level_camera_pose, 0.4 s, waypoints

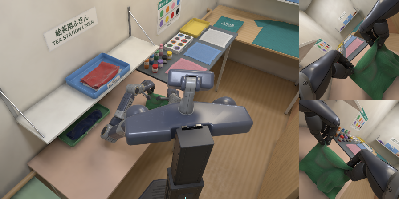R 136 1159 1132, -7 94 34, 7 -34 94, 0, tips 15 34 124, 21 49 125, 5 49 126, -13 47 122, -28 49 109. L 17 1137 1179, 18 92 36, -63 38 -67, 0, tips 16 -38 126, 23 -51 126, 4 -51 126, -13 -47 121, -28 -49 109. Base. Camera 1279, 0 72 69, 100 0 0
R534790533493594534507466594000t500500500i500500500m500500500r500500500l500500500 L504784545518592536437538433000t500500500i500500500m500500500r500500500l500500500 B500500500

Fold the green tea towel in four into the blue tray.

R537784532491592538493461592000t503530487i498483493m500492495r500501500l500501500 L506779540516591537447540425000t502466484i496518493m501510495l500499500
